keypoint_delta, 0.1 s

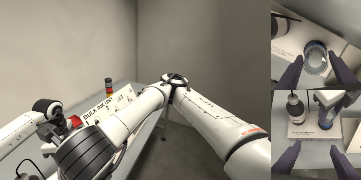R -173 372 183, -42 86 30, 59 0 81, 70. L -269 474 302, 0 100 0, -13 0 99, 62. Base. Camera 592, 0 44 90, 100 0 0

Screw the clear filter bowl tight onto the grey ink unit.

R500500500 L500500500505500461495500540 B500500500
